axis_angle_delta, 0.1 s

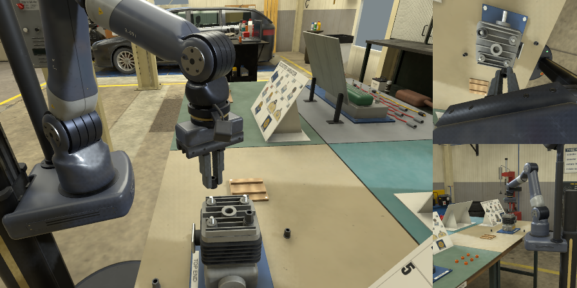R 347 -315 220, 1 0 -100, -97 -25 -1, 12. Base. Camera 243 -713 505, 25 86 -46, 96 -29 -3

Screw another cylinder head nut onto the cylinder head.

position: -0.8 -0.7 -1.0; rotation: -0.13 -0.02 0.99 3.5; gripper: 0.7
base: 0.0 0.0 0.0
